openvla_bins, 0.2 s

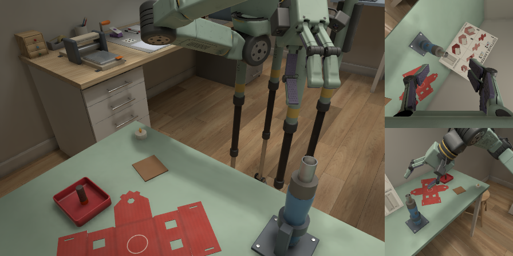R 184 -62 451, 1 98 -18, 11 -18 -98, 85. Base. Camera 516, -3 -82 -57

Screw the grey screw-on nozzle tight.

done
